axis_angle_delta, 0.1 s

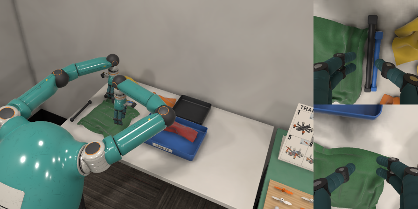R 458 -136 92, 0 -1 -100, -99 -15 0, 36, tips 0 -27 145, 12 27 147, -12 26 147. L 665 29 54, 0 -1 -100, 100 0 0, 32, tips 0 25 145, 12 -25 146, -12 -25 146. Base. Camera -546 -745 1163, 71 29 -64, 42 -91 5

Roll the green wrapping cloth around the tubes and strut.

right position: -2.5 0.3 -0.2; rotation: 0.12 0.11 -0.99 3.0; gripper: 3.6; thumb: 0.0 0.0 0.0; index: 0.0 0.0 0.0; middle: 0.0 0.0 0.0
left position: 0.8 -0.6 -0.1; rotation: 0.36 -0.93 -0.02 0.2; gripper: 3.2; thumb: 0.0 0.0 0.0; index: 0.0 0.0 0.0; middle: 0.0 0.0 0.0
base: 0.0 0.0 0.0
